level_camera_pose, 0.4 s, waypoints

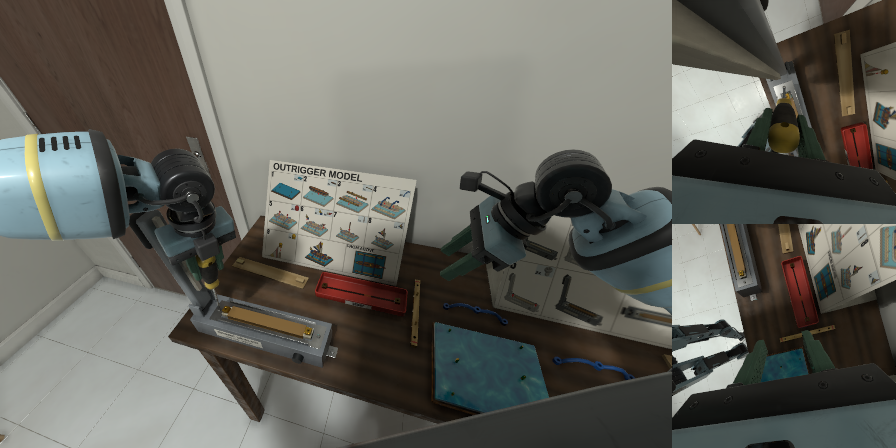R 205 370 324, -44 88 15, 30 -1 95, 50. L -252 413 343, -15 99 4, 73 8 68, 33. Base. Head -10 41. Camera 641, 0 66 75, 100 0 0
R551592331456588515530499595050 L437603336485599504573508568033 B500500500 E500500

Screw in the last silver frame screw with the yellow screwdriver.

R551593331456589514529499596060 L437604336485599504505497600000
